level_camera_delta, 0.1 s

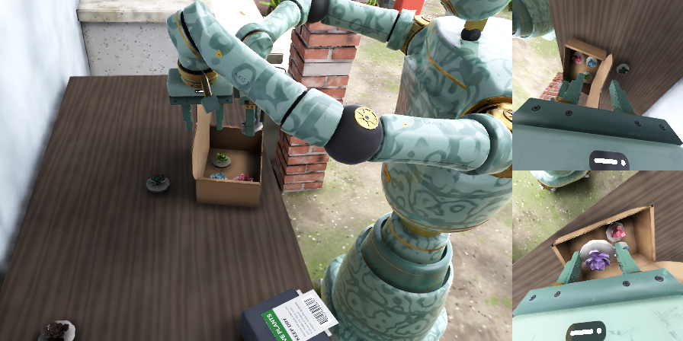R 36 580 872, 6 97 -22, -14 -21 -97, 59. L -67 444 669, 4 97 25, -100 6 -8, 47. Base. Camera 721, 5 64 77, 100 -8 0

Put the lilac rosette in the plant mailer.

R498510505516493509498 L485506503488506505497 B500500500
